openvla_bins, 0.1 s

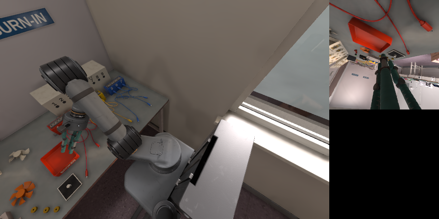R -507 210 609, -38 91 17, 64 13 76, 24. Base. Camera 727, 0 -58 -82

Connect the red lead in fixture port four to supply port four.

134 135 125 132 107 109 48 128 128 128
